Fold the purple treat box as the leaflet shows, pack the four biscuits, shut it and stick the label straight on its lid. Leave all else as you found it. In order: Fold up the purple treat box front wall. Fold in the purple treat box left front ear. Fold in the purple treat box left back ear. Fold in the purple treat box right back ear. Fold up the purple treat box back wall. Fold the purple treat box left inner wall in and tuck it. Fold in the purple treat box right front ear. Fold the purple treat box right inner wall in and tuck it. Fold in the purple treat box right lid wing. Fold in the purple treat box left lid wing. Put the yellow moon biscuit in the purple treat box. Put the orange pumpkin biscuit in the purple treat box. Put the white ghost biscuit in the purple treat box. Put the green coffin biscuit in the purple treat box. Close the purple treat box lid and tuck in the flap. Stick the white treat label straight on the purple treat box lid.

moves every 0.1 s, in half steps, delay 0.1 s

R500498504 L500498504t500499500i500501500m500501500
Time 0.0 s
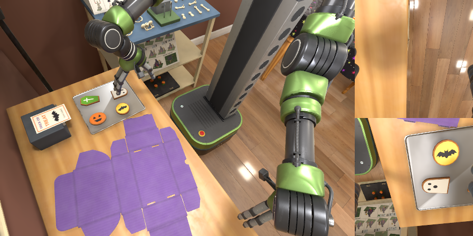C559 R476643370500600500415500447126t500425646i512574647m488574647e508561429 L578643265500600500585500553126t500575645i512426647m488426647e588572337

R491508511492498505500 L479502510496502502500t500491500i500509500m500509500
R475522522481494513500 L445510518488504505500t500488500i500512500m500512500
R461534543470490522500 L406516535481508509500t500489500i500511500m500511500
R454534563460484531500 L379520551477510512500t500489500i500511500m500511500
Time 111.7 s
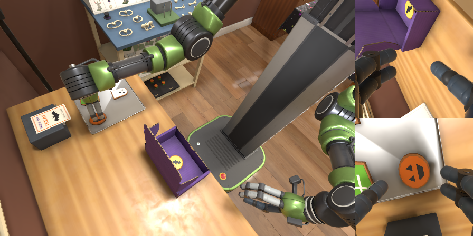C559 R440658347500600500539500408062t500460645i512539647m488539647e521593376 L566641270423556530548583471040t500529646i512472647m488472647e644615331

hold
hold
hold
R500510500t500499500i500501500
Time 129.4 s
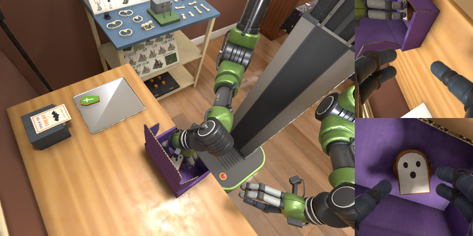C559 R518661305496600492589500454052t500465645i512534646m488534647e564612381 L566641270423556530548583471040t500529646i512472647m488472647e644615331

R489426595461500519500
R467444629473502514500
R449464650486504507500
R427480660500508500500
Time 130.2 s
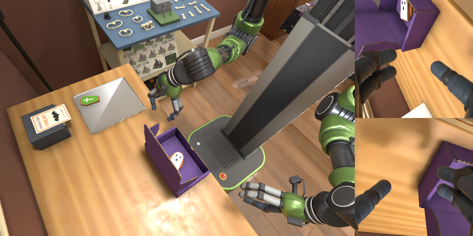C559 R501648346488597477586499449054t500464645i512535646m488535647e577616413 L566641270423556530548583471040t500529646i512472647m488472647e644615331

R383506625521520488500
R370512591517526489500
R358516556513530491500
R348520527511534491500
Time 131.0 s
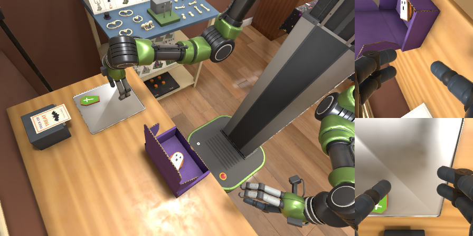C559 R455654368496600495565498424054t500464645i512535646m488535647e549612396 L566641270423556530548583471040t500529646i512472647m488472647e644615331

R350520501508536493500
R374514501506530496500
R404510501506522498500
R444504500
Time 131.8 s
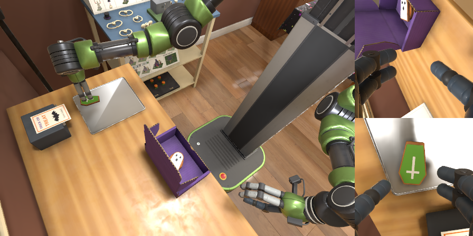C559 R426658368500600500546500411054t500464645i512535646m488535647e514591385 L566641271423556530548583471040t500529646i512472647m488472647e644615331

hold
R500510500500496500500t500497500i500503500m500503500
R498524500500492500500
R496546502500488500500i500502500
R494560502498486500500
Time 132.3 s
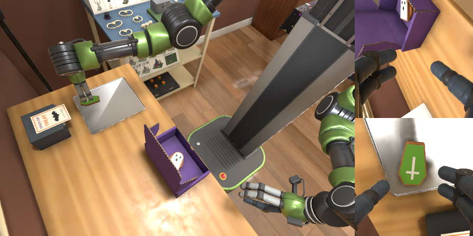C559 R426660368500600500547500412058t500462645i512537646m488537647e514591385 L566641270423556530548583471040t500529646i512472647m488472647e644615331

R496560502
R498552500498494500500
R500536500
R502522500
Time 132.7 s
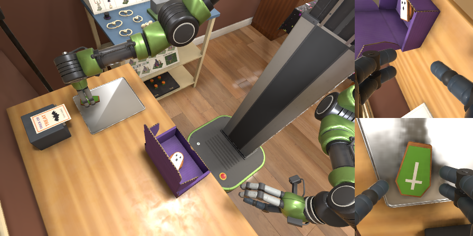C559 R425670368500600500553500415059t500461645i512538646m488538647e511588384 L566641271423556530548583471040t500529646i512472647m488472647e644615331

R502510502
hold
hold
hold
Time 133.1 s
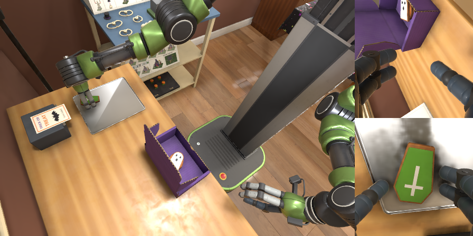C559 R425672368500600499553499415059t500461645i512538646m488538646e509586383 L566641270423556530548583471040t500529646i512472647m488472647e644615331

hold
Rt500505500i500495500m500495500
hold
hold
Rt500505500i500495500m500495500
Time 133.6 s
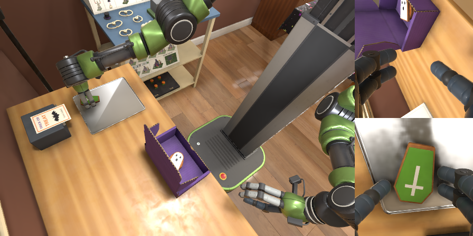C559 R425672368500600499553499415054t500464645i512535646m488535646e509586383 L566641270423556530548583471040t500529646i512472647m488472647e644615331

Ri500495500m500495500
Rt500504500
Rt500504500i500495500m500495500
Rt500500501i500500501m500495500
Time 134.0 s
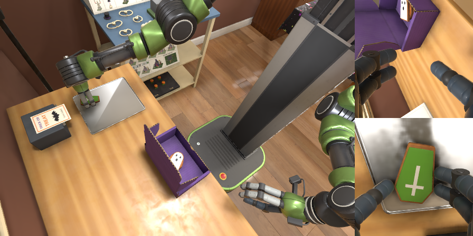C559 R424672368500600500553500415047t500468645i512532646m488531646e509586383 L566641270423556530548583471040t500529646i512472647m488472647e644615331

Rt500499500
Rt500503500i500498500m500499500
Rt500507498i500496499m500497499
Rt500510498i500494499m500495499
R504496500i500493499
R504486500m500494499
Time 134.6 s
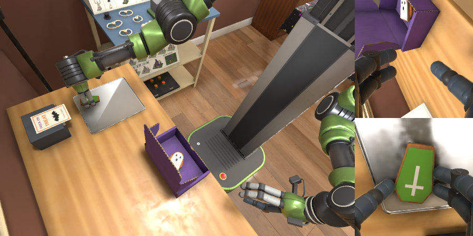C559 R425672368500600500553500415044t500469645i512531646m488530646e509586383 L566641270423556530548583471040t500529646i512472647m488472647e644615331

R511462489i500493499m500493499
R524432472
R553418460500496502500t500506499i500495499m500495499
R587420458498492504500t500505499i500495499m500495499
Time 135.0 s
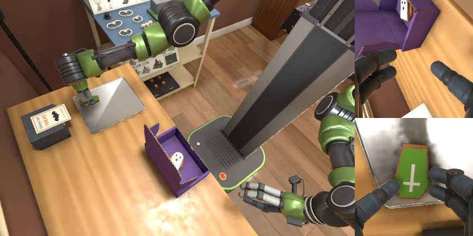C559 R426668367500600500553500415032t500476644i512525646m488524646e513589384 L566641271423556530548583471040t500529646i512472647m488472647e644615331

R616434464496486504500t500501502i500498501m500498501
R595458477494488504500t500500502i500498501m500498501
R557478490t500501502i500498501m500498501
R520494499t500503501i500496501m500497501
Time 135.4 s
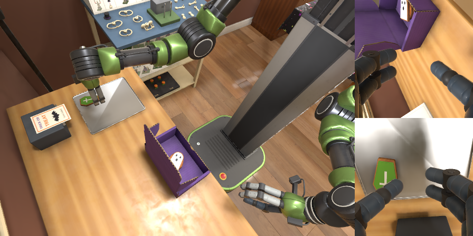C559 R441656360497600498558500418026t500478645i512522646m488521646e530602386 L566641270423556530548583471040t500529646i512472647m488472647e644615331

Rt500504500i500496500m500496500
Rt500505500i500496500m500496500
Rt500505500i500495500m500495500
Rt500505500i500495500m500495500
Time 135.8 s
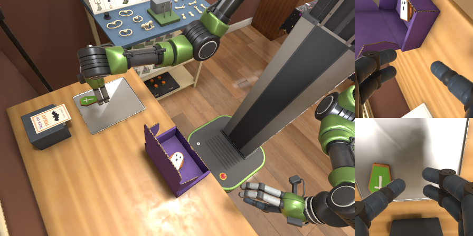C559 R443656360497600497559499419018t500482645i512518646m488517646e532604387 L566641270423556530548583471040t500529646i512472647m488472647e644615331

Rt500505500i500495500m500495500
Rt500505500i500495500m500495500
Rt500505500i500495500m500495500
Rt500505500i500495500m500495500
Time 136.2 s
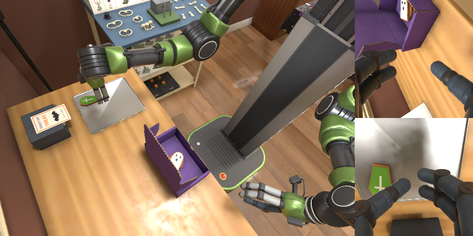C559 R443655360497600497559499419006t500488645i512512647m488512647e532604387 L566641271423556530548583471040t500529646i512472647m488472647e644615331

Rt500490500i500509500m500509500
Rt500480500i500519500m500519500
Rt500474500i500524500m500527500
Rt500479500i500521500m500522500
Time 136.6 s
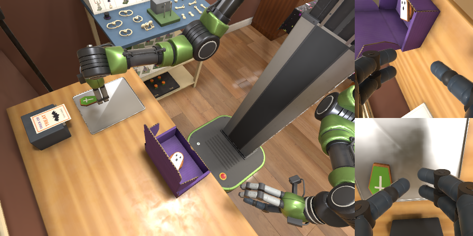C559 R443655360497600497559499419017t500482646i512517647m488516647e532604387 L566641270423556530548583471040t500529646i512472647m488472647e644615331

hold
hold
Rm500502500
Rt500499500
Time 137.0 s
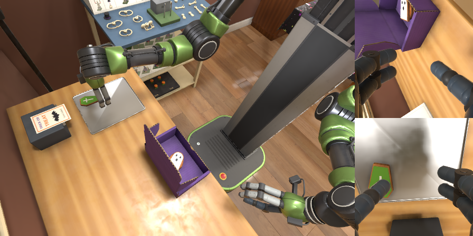C559 R443655360497600497559499419057t500462646i512536647m488537647e532604387 L566641270423556530548583471040t500529646i512472647m488472647e644615331

R500498502
R496500504
R481502509500502500500
R459504519502504498500
R438506529504508498500
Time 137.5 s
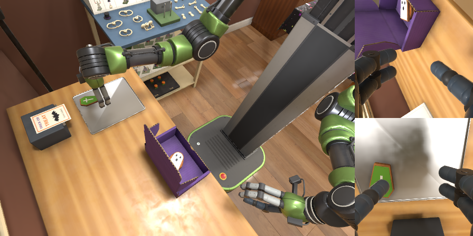C559 R442656360497600497559499419059t500462646i512537647m488538647e531603387 L566641270423556530548583471040t500529646i512472647m488472647e644615331

R422508536504508496500
R424510535504508496500
R438506531502506498500
R459504521502506500500
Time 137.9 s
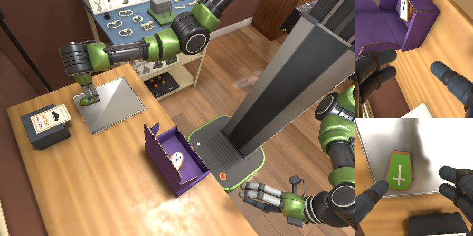C559 R430657365500600499555499416059t500462646i512537647m488538647e520596386 L566641270423556530548583471040t500529646i512472647m488472647e644615331

R481500511
hold
hold
hold
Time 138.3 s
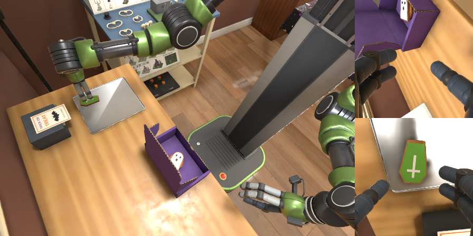C559 R425658368500600500553500415059t500462646i512537647m488538647e514591385 L566641271423556530548583471040t500529646i512472647m488472647e644615331

R502510500500492500500t500499500i500501500m500501500
R500526500500484500500
R500546498500474500500
R500560498500472500500i500501500
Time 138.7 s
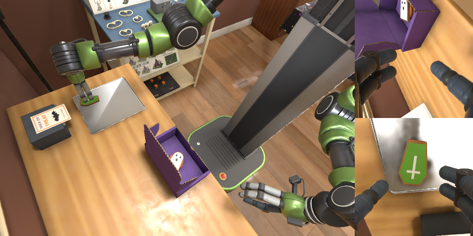C559 R425661368500600500557500418060t500461646i512538647m488538647e514591385 L566641271423556530548583471040t500529646i512472647m488472647e644615331

R502560498500478500500
R502552500500486500500
R502536500
R502524502
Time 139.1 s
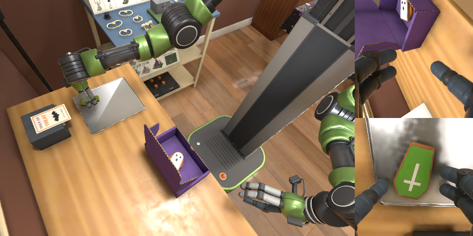C559 R425670368501600500567500425060t500461646i512538647m488538647e514591385 L566641271423556530548583471040t500529646i512472647m488472647e644615331

hold
hold
Rt500499500
hold
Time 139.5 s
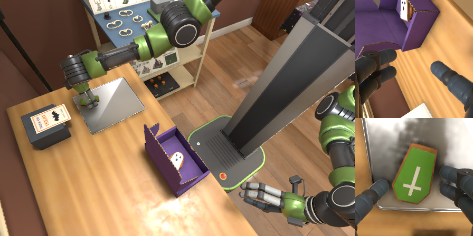C559 R425672368500600500567500426060t500461646i512538647m488539647e513590385 L566641270423556530548583471040t500529646i512472647m488472647e644615331

hold
Rt500505500i500495500m500495500
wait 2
Rt500505500i500495500m500495500
Rt500505500i500495500m500495500
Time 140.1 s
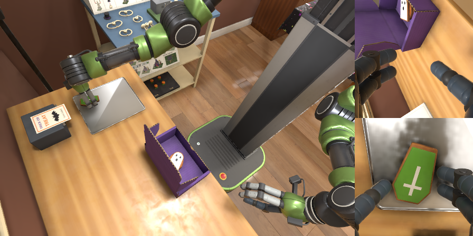C559 R424672368500600500567500426054t500464646i512535647m488535647e513590385 L566641270423556530548583471040t500529646i512472647m488472647e644615331

Rt500505500i500495500m500495500
Rt500505500i500495500m500495500
Rt500500499i500501500m500495500
Ri500501500m500495500
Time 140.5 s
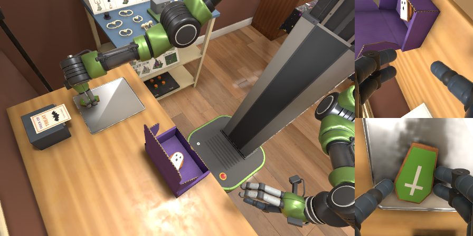C559 R424672368500600500567500426047t500467646i512532647m488530647e513590385 L566641270423556530548583471040t500529646i512472647m488472647e644615331

Rm500499500
Rt500505500i500497500m500499500
Rt500509499i500495499m500496499
Rt500511499i500492499m500494499
Rm500493499
R504496500
R504486500i500492499
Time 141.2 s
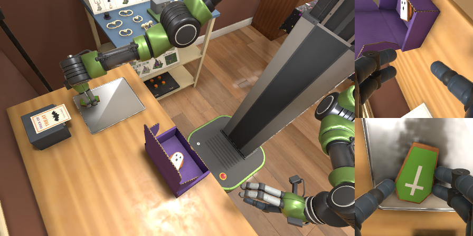C559 R424672368500600500567500426045t500469645i512532646m488529646e513590385 L566641270423556530548583471040t500529646i512472647m488472647e644615331

R511462489t500508498
R524432474
R557416460498498502500
R595416455496496504500
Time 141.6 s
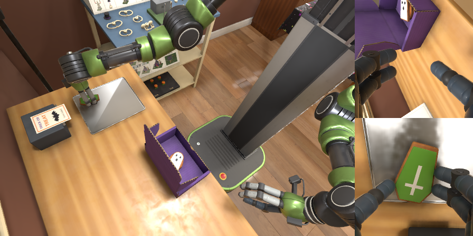C559 R426666365500600500567500426044t500469645i512532647m488529647e516592385 L566641271423556530548583471040t500529646i512472647m488472647e644615331

R638430462492492507500
R669448478491488509500
R688462491487484509500
R696468498487484511500
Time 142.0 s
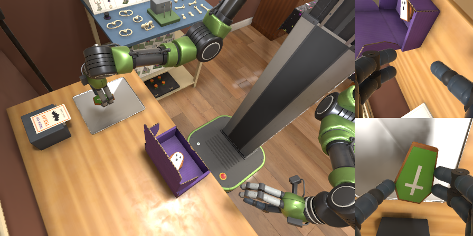C559 R448654359495600496571500429044t500469645i512532647m488528647e535606389 L566641270423556530548583471040t500529646i512472647m488472647e644615331

R696470500487484511500
R696470500487484511500
R685474483487482509500
R669480456485480509500
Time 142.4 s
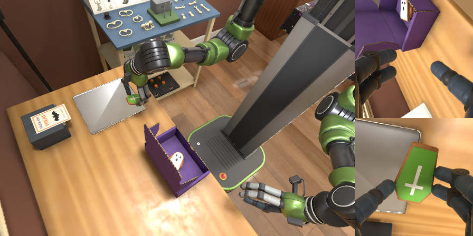C559 R480649358489599488577501436044t500469645i512532647m488528647e564616402 L566641270423556530548583471040t500529646i512472647m488472647e644615331

R646488415483476509500
R626496381481474509500
R606504356483474509500
R591508347486478507500
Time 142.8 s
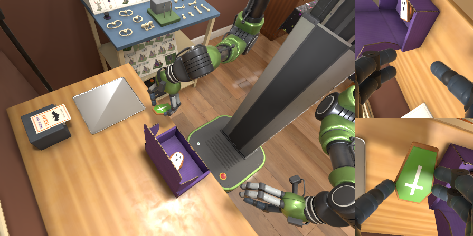C559 R504647344485596477585501447044t500469645i512532647m488528647e578616413 L566641271423556530548583471040t500529646i512472647m488472647e644615331

R575512348490484503500
R562516355496492498500
R549516374500496498500
R537514399502498498500
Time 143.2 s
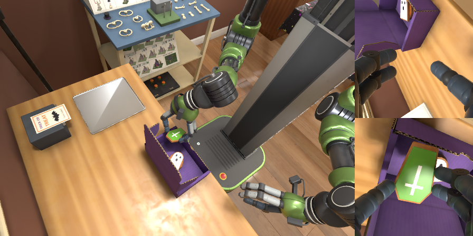C559 R516649319485595472589501454044t500469645i512532647m488528647e573617406 L566641270423556530548583471040t500529646i512472647m488472647e644615331

R523508434
R514504467500500498500
hold
hold
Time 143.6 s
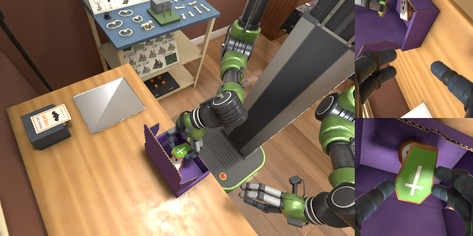C559 R520651308485595473589501454044t500469645i512532647m488528647e570616396 L566641270423556530548583471040t500529646i512472647m488472647e644615331

hold
hold
R498506494508500495500
R495518488517500491500
R491536481529500486500
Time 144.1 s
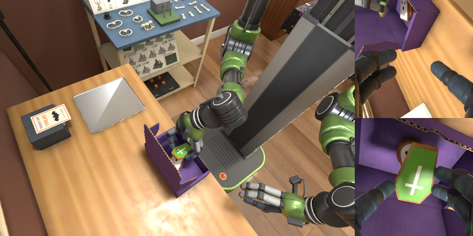C559 R520651308486595473589500454044t500469645i512532647m488528647e569615395 L566641270423556530548583471040t500529646i512472647m488472647e644615331

R490552479537500481500
R491556481535500481500
R493554488529500484500
R498540496519500491500
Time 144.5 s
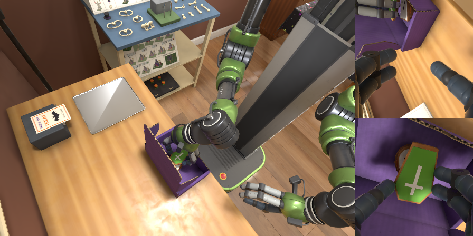C559 R519659304495600491589500454044t500469645i512532647m488528647e565612382 L566641270423556530548583471040t500529646i512472647m488472647e644615331

R498526500
R500512502504500498500
hold
hold
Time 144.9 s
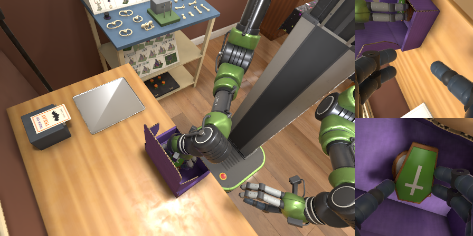C559 R518665304500600500589500454044t500469645i512532647m488528647e563610377 L566641270423556530548583471040t500529646i512472647m488472647e644615331

hold
Rt500506499i500494499m500494499
R500496502t500502500i500498500m500498500
R500494502t500499500i500501500m500501500
R500492502t500498500i500502500m500502500
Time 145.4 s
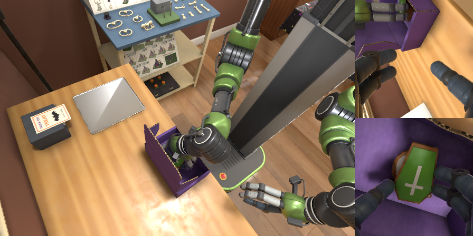C559 R518665304500600500589500454045t500468645i512532647m488529647e563610377 L566641270423556530548583471040t500529646i512472647m488472647e644615331

R502482504494500504500t500497500i500503500m500504500
R504470506488500507500t500496500i500504500m500505500
R509450515475500514500t500495500i500504500m500508500
R514434529463500519500t500496500m500506500
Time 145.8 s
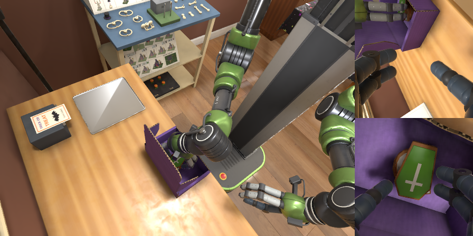C559 R518663304499600498589500454051t500465645i512535647m488532647e563611379 L566641270423556530548583471040t500529646i512472647m488472647e644615331

R526430552457500521500i500502500
R537438574457500521500
R542456579467500516500
R537474570477500512500
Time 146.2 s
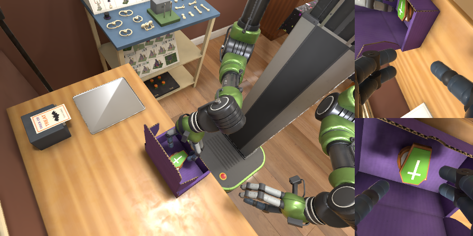C559 R521652310488596476589500454059t500461645i512538647m488538647e570616396 L566641270423556530548583471040t500529646i512472647m488472647e644615331

R525488544
hold
R505498508
hold
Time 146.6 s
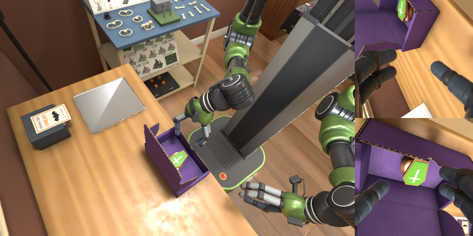C559 R526649319483593467589500454059t500461645i512538647m488538647e574617410 L566641271423556530548583471040t500529646i512472647m488472647e644615331

hold
hold
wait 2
R502490502e500490500 L500490502e500490500
R502474500e500474500 L500474502e500474500
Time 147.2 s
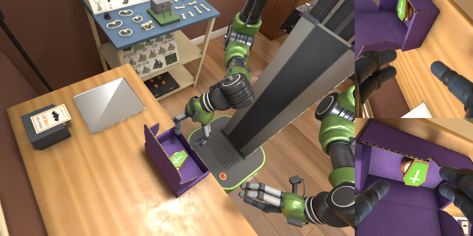C559 R526649319483593467589500454059t500461645i512538647m488538647e574617410 L566641270423556530548583471040t500529646i512472647m488472647e644615331

R502454502e500458500 L500452502e500458498
R500438502e500448498 L502438502e498450498
R500434502e500446498 L502434502e498446498
R500436502e500446498 L502436502e498446498
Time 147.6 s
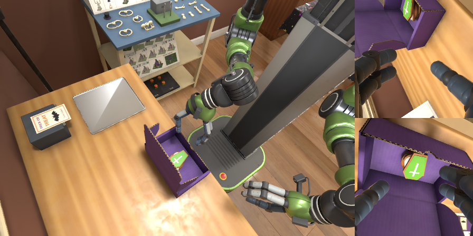C559 R526642319483593467589500454059t500461645i512538647m488538647e574611410 L566635270423556530548583471040t500529646i512472647m488472647e644610331

R502442502e500446500 L500442502e500446498
R502448502e500446502 L500448502e500446500
R502460502e500446504 L502460502e502446504
L502476502
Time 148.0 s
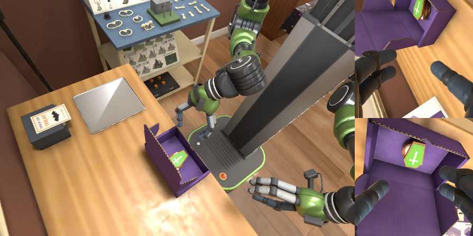C559 R526632319483593467589500454059t500461645i512538647m488538647e574602410 L566625270423556530548583471040t500529646i512472647m488472647e643601330

hold
hold
hold
hold
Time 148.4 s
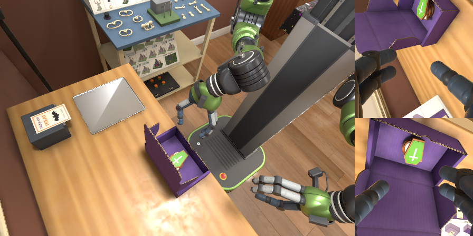C559 R526630319483593467589500454059t500461645i512538647m488538647e574598410 L566622270423556530548583471040t500529646i512472647m488472647e644596331

R498494504494506496500t500498500i500502500m500502500 L491514509498508500500
R495492508485514493500 L479534518496516500500
R489490515473526486500t500498500 L460566533494532498500
R483488519462538479500 L445590544492542497500
R481486521456546473500 L433606551492550497500
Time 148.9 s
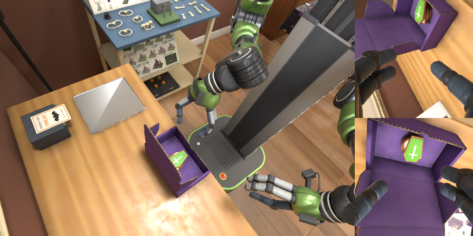C559 R525629319484591462586494449062t500460645i512539647m488539647e575598412 L563627273425556535546582466040t500529646i512472647m488472647e644597330

R479484522452552471500 L429612549492550497500
R480486524450552470500 L430608535494542496500
R479486522448554470500 L437598521498532494500
R482486523448554470500 L450578508500520494500
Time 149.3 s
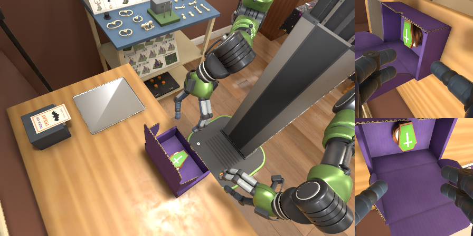C559 R522627322484581443565465433063t500459645i512539647m488539647e578597418 L552645281439559552536580451040t500529646i512472647m488472647e640597322

R483486521448556470500 L466554500502512496500
R483484521448556470500 L482530499
R483486521448554470500
R483486521448552470500
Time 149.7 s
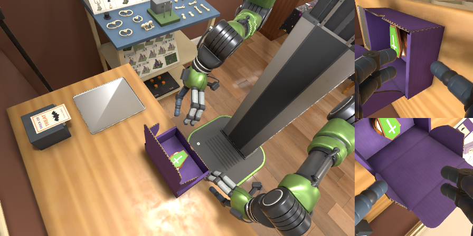C559 R518624325476564427534435432063t500459645i512539647m488539647e584596424 L545656281446560559533579449040t500529646i512472647m488472647e633598315

R483486519450552472500
R484486507454552473500
R489484489460554477500
R496484450469556480500
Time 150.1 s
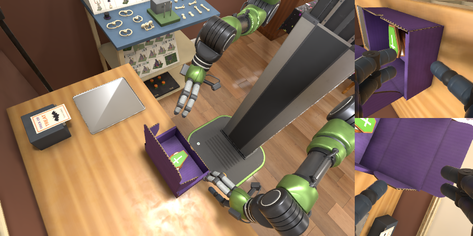C559 R515621328462547420503414449063t500459645i512539647m488539647e591594429 L545657282446561558533579448040t500529646i512472647m488472647e633598315

R506480413477560486500
R514478383485564487500
R517478372489564489500
R516480389493554490500
